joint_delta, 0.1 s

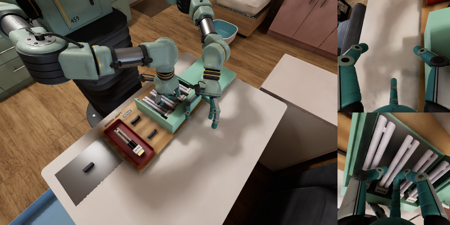R joints 93 8 -104 77 -109 90 128, 541 8 75, -1 4 -100, -3 100 4, 15, tips 0 -23 145, 7 10 140, -3 11 140. L joints 84 20 -101 58 -71 41 -141, 710 28 79, 35 -62 -70, -87 -49 -1, 115, tips 0 57 149, 60 -35 147, -60 -35 147. Torso joints 275. Base. Camera 805 -278 610, -34 39 -86, 76 65 -1

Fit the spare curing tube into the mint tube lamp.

R501500500491494493493515t500539473i470477468m527476468 L499506497521498498502519t500529492i500500501m500500500 B500500500
